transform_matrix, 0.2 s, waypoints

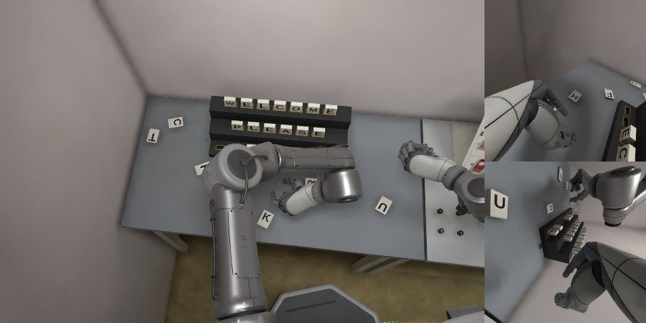R 540 -308 1018, 78 -29 -55, 32 95 -4, 19, tips 14 26 134, 16 76 135, 7 47 80, -11 43 72. L 528 75 935, 62 24 -74, 55 -81 20, 20, tips 14 -25 134, 16 -76 136, 7 -47 77, -11 -43 71. Base. Camera 198 185 2088, 35 -1 -94, -19 -98 -6
right matrix: -0.537 0.319 0.781 0.540 0.142 0.947 -0.289 -0.308 -0.832 -0.044 -0.554 1.018; gripper: 0.019; thumb: 0.014 0.026 0.134; index: 0.016 0.076 0.135; middle: 0.007 0.047 0.080; ring: -0.011 0.043 0.072
left matrix: 0.555 0.549 0.625 0.528 0.530 -0.813 0.242 0.075 0.641 0.197 -0.742 0.935; gripper: 0.020; thumb: 0.014 -0.025 0.134; index: 0.016 -0.076 0.136; middle: 0.007 -0.047 0.077; ring: -0.011 -0.043 0.071
base: 0.000 0.000 0.000

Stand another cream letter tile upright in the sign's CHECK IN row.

right matrix: -0.537 0.319 0.781 0.540 0.142 0.947 -0.289 -0.309 -0.832 -0.044 -0.553 1.018; gripper: 0.020; index: 0.016 0.075 0.135; middle: 0.006 0.047 0.080; ring: -0.011 0.043 0.071
left matrix: 0.462 0.795 0.393 0.520 0.732 -0.592 0.337 0.129 0.501 0.132 -0.855 0.932; gripper: 0.021; thumb: 0.015 -0.026 0.134; index: 0.016 -0.077 0.136; middle: 0.006 -0.047 0.079
